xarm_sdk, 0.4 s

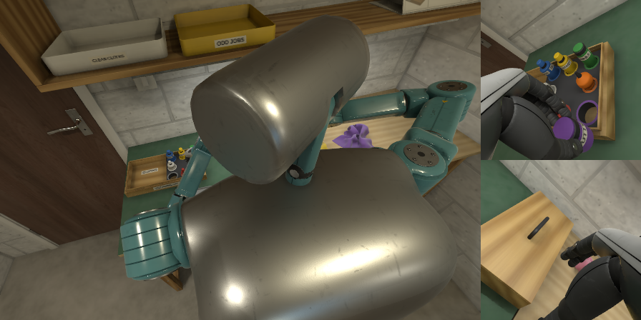R 430 -240 1004, 0 0 -100, 100 0 0, 96, tips 15 -12 123, 21 106 124, 4 106 125. L 511 176 904, -3 2 -100, -80 -60 1, 28, tips 15 -24 124, 22 -66 125, 4 -68 125. Base. Camera -124 124 1609, 65 -14 -75, -27 -96 -6
right.set_servo_cartesian([429.6, -239.7, 1003.8, 179.9, 0.1, 90.0])
right.set_gripper_position(850)
right.move_thumb(15.0, -12.0, 123.1)
right.move_index(21.2, 105.6, 124.3)
right.move_middle(4.0, 106.3, 125.3)
left.set_servo_cartesian([510.6, 176.1, 903.8, 179.4, 1.8, -52.8])
left.set_gripper_position(248)
left.move_thumb(15.2, -24.0, 124.3)
left.move_index(21.8, -66.2, 125.4)
left.move_middle(3.6, -67.8, 124.8)
base.move(0.0, 0.0, 0.0)

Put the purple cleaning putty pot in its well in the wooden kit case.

right.set_servo_cartesian([429.5, -239.7, 1004.1, 179.9, 0.0, 90.0])
left.set_servo_cartesian([559.1, 188.2, 889.9, 179.5, 2.0, -46.1])
left.set_gripper_position(120)
left.move_thumb(16.6, -40.4, 120.2)
left.move_index(20.6, -54.9, 121.8)
left.move_middle(4.1, -63.2, 123.3)
base.move(0.0, -0.1, 0.0)
